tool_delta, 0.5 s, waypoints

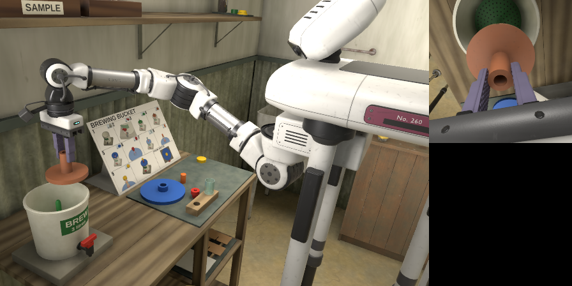R -373 420 824, 1 100 -1, -88 1 48, 30. Base. Camera 722, 3 39 92, 100 -8 0

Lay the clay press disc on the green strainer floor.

R540501532500500500470 B500500500
